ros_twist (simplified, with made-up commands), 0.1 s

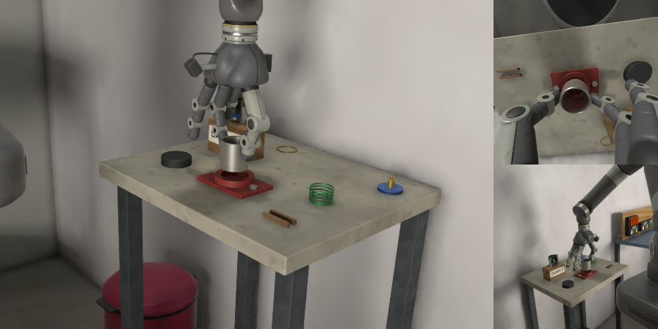R 531 -16 880, 0 0 -100, 0 100 0, 50, tips 0 -38 176, 30 96 176, 0 35 178, -30 96 176. Base. Camera -20 -857 1187, 54 78 -33, 83 -55 4

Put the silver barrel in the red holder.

twist: {linear: {x: 0.012, y: 0.007, z: -0.019}, angular: {x: 0.00, y: 0.00, z: 0.00}}
gripper: {position: 0.035}
thumb: {thumb_x: 0.000, thumb_y: 0.000, thumb_z: 0.000}
index: {index_x: 0.000, index_y: 0.000, index_z: 0.000}
middle: {middle_x: 0.000, middle_y: 0.000, middle_z: 0.000}
ring: {ring_x: 0.000, ring_y: 0.000, ring_z: 0.000}
cmd_vel: {linear: {x: 0.000, y: 0.000}, angular: {z: 0.00}}
